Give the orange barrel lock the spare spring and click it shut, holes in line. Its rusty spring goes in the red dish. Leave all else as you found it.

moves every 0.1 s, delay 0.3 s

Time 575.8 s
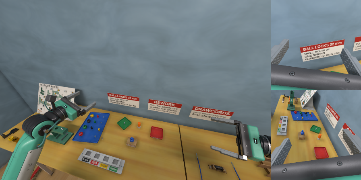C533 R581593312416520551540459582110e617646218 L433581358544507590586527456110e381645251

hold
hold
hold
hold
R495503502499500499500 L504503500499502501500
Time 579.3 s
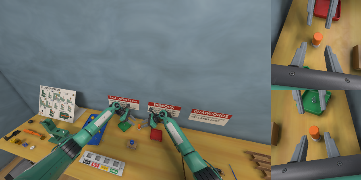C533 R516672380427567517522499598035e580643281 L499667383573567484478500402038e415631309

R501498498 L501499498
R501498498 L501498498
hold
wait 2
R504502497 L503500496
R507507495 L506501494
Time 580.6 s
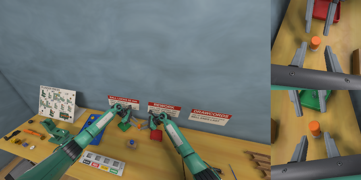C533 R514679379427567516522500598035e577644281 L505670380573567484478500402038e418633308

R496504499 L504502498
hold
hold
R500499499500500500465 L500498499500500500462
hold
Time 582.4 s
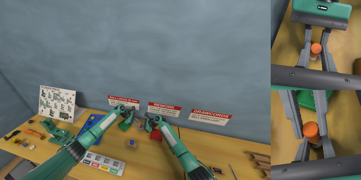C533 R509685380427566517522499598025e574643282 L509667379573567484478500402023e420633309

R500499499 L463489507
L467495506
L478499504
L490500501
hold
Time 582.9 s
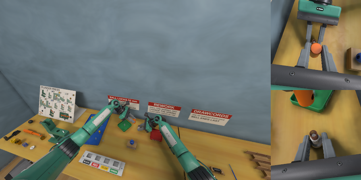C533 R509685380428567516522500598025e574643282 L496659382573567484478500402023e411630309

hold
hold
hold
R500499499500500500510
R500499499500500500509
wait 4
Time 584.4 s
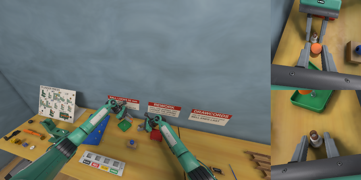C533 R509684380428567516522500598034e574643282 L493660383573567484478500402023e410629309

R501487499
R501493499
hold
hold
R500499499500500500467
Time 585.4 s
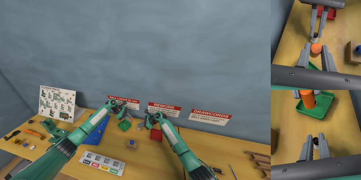C533 R509676380428567516522500598012e575643282 L493660383573567484478500402023e410629309

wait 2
R501494499
R503489498
R512487495500504500500
R523489490500508500500 L500499499
R535493485500512500500e522514473 L495498499
R544496483500514500500e524515467 L489498501
R547500482500515500500e525514463 L477499504
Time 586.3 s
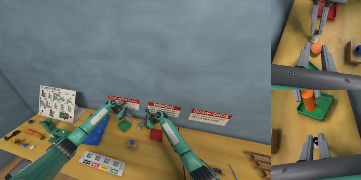C533 R512672379428567519525500597011e580644278 L493660383573567484478500402023e410629309

R546503482500515500500e523511463 L467499507
R542507484500515500500 L458499509
R537509486500513501500 L455499509
R527510490500510500500 L456499509
R516509493500506500500 L462499508e491494501
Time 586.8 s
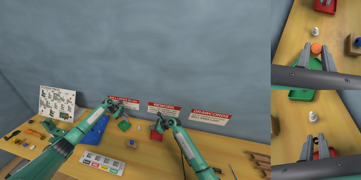C533 R534672370436567537549500587011e591651259 L482660385573567484478500402023e404627308

R507504497500503500500 L473499505
L483500503
L492499501
L498499499
hold
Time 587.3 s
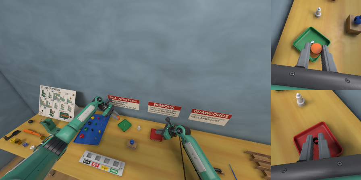C533 R544676366441567545560500580011e595653252 L463659390573567484478500402023e398624308

hold
R500503499
R500508499
R500513499
R500513499
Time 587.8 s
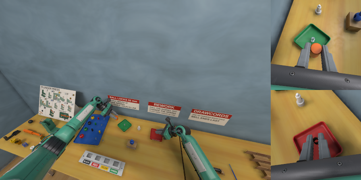C533 R544676366441567545560500580011e595653252 L461659390573567484478500402023e398623308

R500511499
R500508499
R500504499
R500501499500500500519
hold
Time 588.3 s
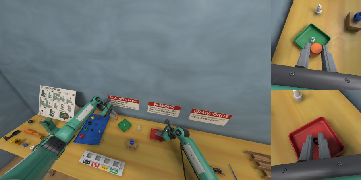C533 R544682366441567545560500580011e594654251 L461659390573567484478500402023e398623308

hold
hold
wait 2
R501493499
R499486499e498499504
R491479502e494498509
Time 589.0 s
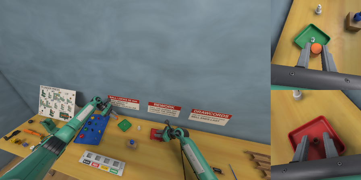C533 R544683366441567545560500580030e594654251 L461659390573567484478500402023e398623308

R479477506500499500500e489498515
R465478510500498500500e482498522
R454480514500498500500e474498527
R448485515500498500500e469497528
R446489516501498500514e467495528
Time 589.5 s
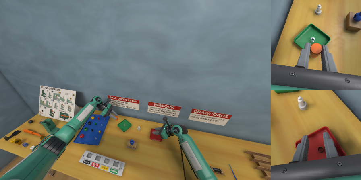C533 R538675369440567544559500581030e592653254 L461659390573567484478500402023e398624309

R446493515501498500500e466494526
R446496515500498500500e464492526
R447499515500498500500e464490525
R447501516500498500500e464488524
R449505515e464487523
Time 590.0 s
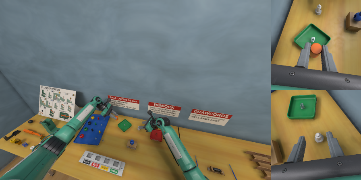C533 R508670378438567541556500583044e573651270 L462659390573567484478500402023e398624308

R454508513500499500500e467487520
R467508509501499500500e475489514
R481507505501499500500e484493509
R493504501
R499501499
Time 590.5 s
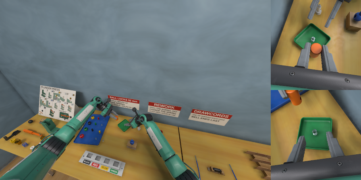C533 R483673386437567540553500585044e556645280 L462660390573567484478500402023e398624308

hold
hold
R499505500500500500486
R497511502
R494515503
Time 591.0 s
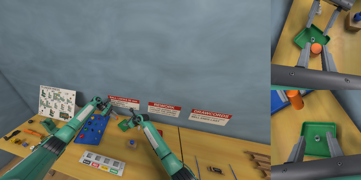C533 R481674387437567540553499585044e554644281 L462659390573567484478500402023e398624308

R492516504
R494514503
R496510502
R498504500
hold
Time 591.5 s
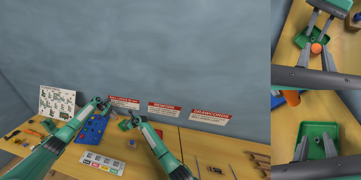C533 R478682389437567540553499585030e551643283 L462659390573567484478500402023e398624308

R501499499
R501499499500500501470
hold
R501499499500500500500
hold
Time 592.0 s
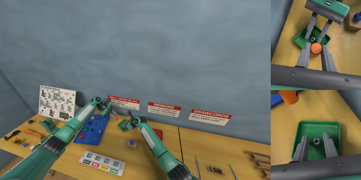C533 R477684389437567540553500585026e551642283 L462659390573567484478500402023e398624308

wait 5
R502500499
hold
hold
hold
R501493499 L506499498
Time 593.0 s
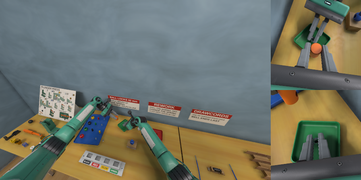C533 R478684389437567540553500585011e551642283 L462659390573567484478500402023e398624308

R504486498500499500500 L513499496
R513476495500495500500 L525499493
R526472491500490500500e521499504 L535498491
R541475488500486500500e531499503 L543498490
R550483485500485500500e537499502 L546498489
R553492484500485500500e538499500 L545499490
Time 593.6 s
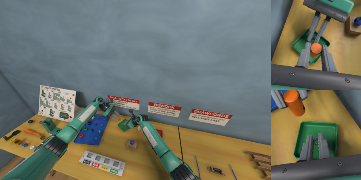C533 R483676388435567535547499588011e556643283 L471660388573567484478500402023e401625308

R550498485500485501500e533498500 L540499490
R538502488500488501500 L528498493
R523503493500493500500 L517498495
R510503496 L508499497
R503501498
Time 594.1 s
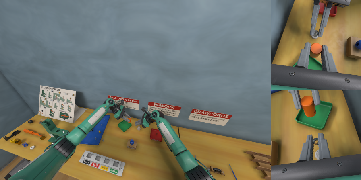C533 R506672381428567518524500597011e573643282 L491659383573567484478500402023e409629309

hold
hold
R501503499
R500506499
R500507499
R500506499
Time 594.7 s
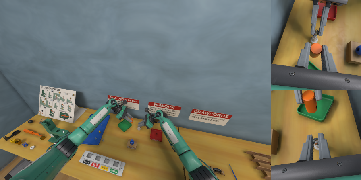C533 R509673380428567516522500598011e575643282 L493659383573567484478500402023e410629309

R500507499
hold
hold
hold
R500503499
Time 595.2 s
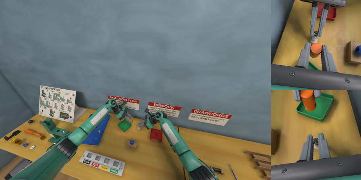C533 R509674381427566517522499598011e575643283 L493659383573567484478500402023e410629310

R501500499
R501496499
R501493499
R500493498
hold
hold
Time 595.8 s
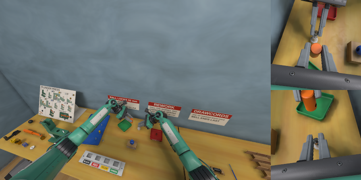C533 R509674380428567516522500598011e575643282 L493660383573567484478500402023e410629309

hold
R500502500
R500506500
R500508499
R500507499
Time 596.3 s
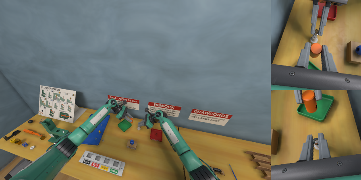C533 R509673380428567516522500598011e576642282 L493659383573567484478500402023e410629309

hold
hold
hold
hold
R500503499
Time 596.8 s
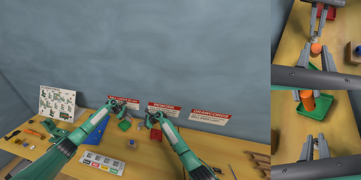C533 R509674381427566517522499598011e575643283 L493659383573567484478500402023e410629310

R501500499
R501496499
R501493498e497499502
R500493498
hold
hold
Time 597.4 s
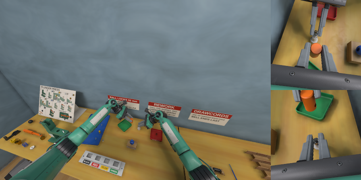C533 R509673380428567516522500598011e575642282 L493660383573567484478500402023e410629309

hold
R500502500
R500505500
R500507499
R500507499
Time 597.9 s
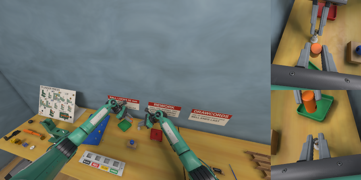C533 R509673380428567516522500598011e575643282 L493660383573567484478500402023e410629309

R500505499
hold
hold
R501500499500499500522
hold
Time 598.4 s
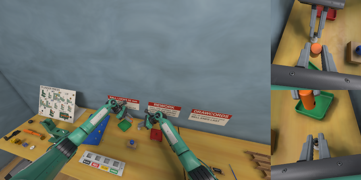C533 R509676381428567517522500598011e574643282 L493660383573567484478500402023e410629309

R500499499500500500500
hold
R500501499 L504499498
R501506499 L509500497
R501512499 L517503496
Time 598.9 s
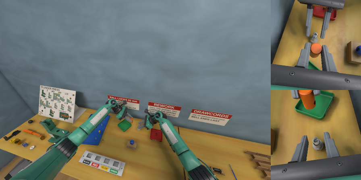C533 R509676380428567516521500598033e574643282 L493660383573567484478500402023e410629309

R501516499 L525506495
R501516499 L526508495
R500513499 L521508495
R500509499 L511505497
L505502498
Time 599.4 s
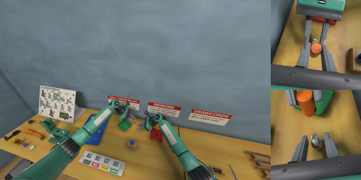C533 R509683381428567516521500598033e573643282 L502662381573567484478500402023e415630310

hold
hold
hold
L504499497
L508500496
L511503496
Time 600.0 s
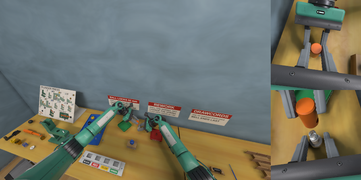C533 R509685381428567516521500598033e573643282 L505664381573567484478500402023e417631310

L510506496
L506508497
L502510498e508504498
L500511499
L500511499
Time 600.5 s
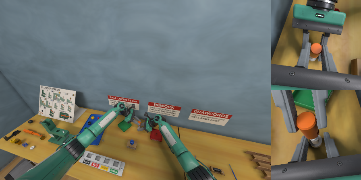C533 R509685381428567516522500598033e573643282 L509666379573567484478500402023e419632310

L500510500
L500510499
L500512499
L500513499
L500514498
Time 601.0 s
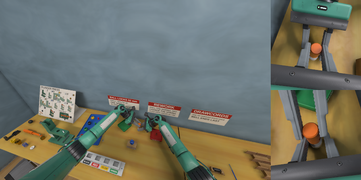C533 R509685381428567516522500598033e573643282 L509672380573566484478500402023e421634308

L500515498
L500512498
L500510498
L500505498
L500501498
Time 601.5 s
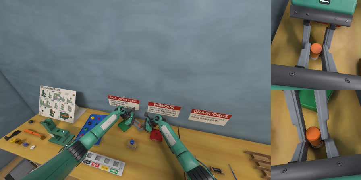C533 R509685381428567516522500598033e573643283 L510675381574565484478501402023e423634309

L500500498
hold
hold
R500499498500500500467
hold
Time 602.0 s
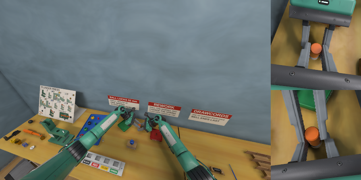C533 R509685381428567516522500598033e573643282 L510674380573566484478500402023e422634308

hold
hold
L500499498
L500498498
L500497499
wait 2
L500497498
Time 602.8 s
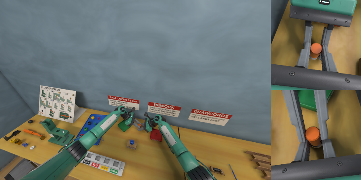C533 R509685380428567516521500598025e573643282 L509674380573567484479500402023e422634308

hold
L500498498500500500500
hold
L500499499
L500500499
R501500499500500500513 L500501499500500500517
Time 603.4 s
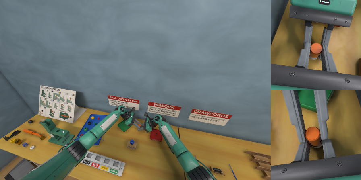C533 R509685380427567516521500598025e573643282 L509674380573567484479500402023e421634308

hold
hold
hold
R502495499 L498496499
R505490498 L494491500
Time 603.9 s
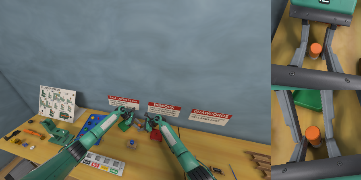C533 R509685380428567516521500598038e573643282 L509675380573567484479500402040e422634308

R513482496 L487482502
R523473494e515501496 L478472504
R531467493 L470466505
R534467492 L467466505
R530473493 L471473505
R522481494500500500500 L479481504e492493503
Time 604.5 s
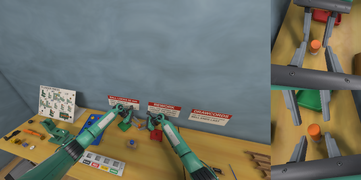C533 R516677379427567516521500598038e580644280 L503666381573567484479500402040e414631309

R512490496 L488490502
R505496498 L496496500
L499499499
hold
hold
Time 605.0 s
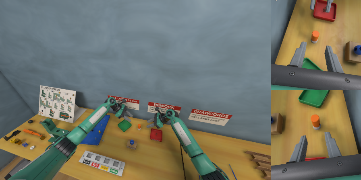C533 R527667376428567516522500598038e587643278 L491656384573567484479500402040e408628310

hold
hold
hold
R499499499
hold
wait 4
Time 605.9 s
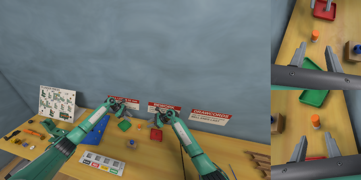C533 R527667376428567516521500598038e587643278 L491656384573567484479500402040e409628309

hold
hold
hold
hold
hold
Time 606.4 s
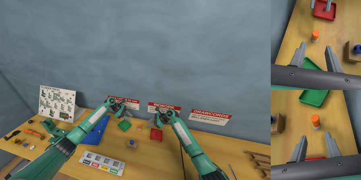C533 R527667376428567516521500598038e587643278 L491656384573567484479500402040e409628309

hold
hold
hold
hold
hold
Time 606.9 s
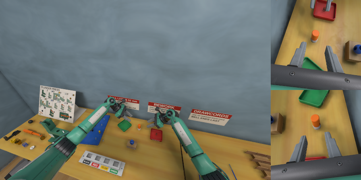C533 R527667376428567516521500598038e587643278 L491656384573567484479500402040e409628309

done
